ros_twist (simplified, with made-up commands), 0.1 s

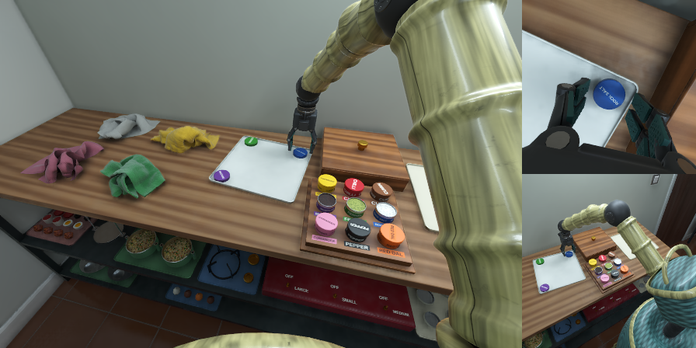R 895 -141 865, -1 0 -100, -21 -98 0, 71. Base. Head 1 41. Camera 134 1 1381, 75 2 -66, 2 -100 0

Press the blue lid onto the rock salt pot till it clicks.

twist: {linear: {x: 0.004, y: -0.004, z: -0.001}, angular: {x: 0.00, y: 0.00, z: 0.00}}
gripper: {position: 0.071}
cmd_vel: {linear: {x: 0.000, y: 0.000}, angular: {z: 0.00}}
head: {pan: 0.00, tilt: 0.00}
